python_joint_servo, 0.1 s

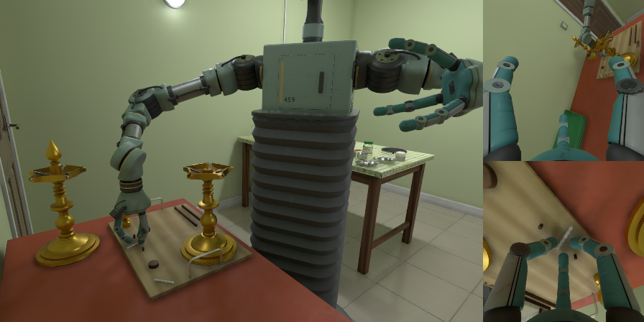R joints 59 59 -91 92 -129 74 -62, 437 -393 33, 0 0 -100, -21 -98 0, 23, tips 0 -20 147, 17 10 147, -17 10 147. L joints 45 84 -48 118 -27 50 147, 411 224 452, 25 -96 -10, -88 -18 -43, 142, tips 0 82 147, 71 -41 147, -71 -41 147. Torso joints 468. Base. Camera 974 185 459, -88 -40 -25, -41 91 1
right.servo_j([1.033, 1.038, -1.591, 1.600, -2.244, 1.300, -1.079])
right.gripper.move(0.023)
right.move_thumb(0.000, -0.020, 0.147)
right.move_index(0.017, 0.010, 0.147)
right.move_middle(-0.017, 0.010, 0.147)
left.servo_j([0.788, 1.460, -0.839, 2.065, -0.468, 0.870, 2.566])
left.gripper.move(0.142)
left.move_thumb(0.000, 0.082, 0.147)
left.move_index(0.071, -0.041, 0.147)
left.move_middle(-0.071, -0.041, 0.147)
torso.move(0.468)
base.move(0.000, 0.000, 0.000)

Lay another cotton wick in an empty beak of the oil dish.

right.servo_j([1.013, 1.026, -1.589, 1.576, -2.244, 1.275, -1.077])
right.gripper.move(0.024)
right.move_index(0.018, 0.010, 0.147)
